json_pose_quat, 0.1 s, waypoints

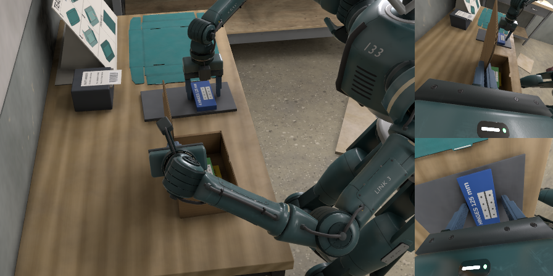R 447 -308 24, -1 -1 -100, -100 -3 1, 76. L 560 121 194, 4 -90 -43, -100 -5 1, 3. Base. Camera 586 1024 970, -8 -76 -64, -99 12 -2
{"right": {"position": [0.447, -0.308, 0.024], "rotation": [0.006, 0.719, -0.695, 0.000], "gripper": 0.076}, "left": {"position": [0.560, 0.121, 0.194], "rotation": [0.372, 0.613, -0.581, 0.384], "gripper": 0.003}, "base": [0.000, 0.000, 0.000]}

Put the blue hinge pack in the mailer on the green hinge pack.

{"right": {"rotation": [0.006, 0.719, -0.695, 0.001], "gripper": 0.069}, "left": {"position": [0.559, 0.121, 0.193], "rotation": [0.372, 0.616, -0.579, 0.384], "gripper": 0.000}, "base": [-0.001, 0.000, 0.000]}
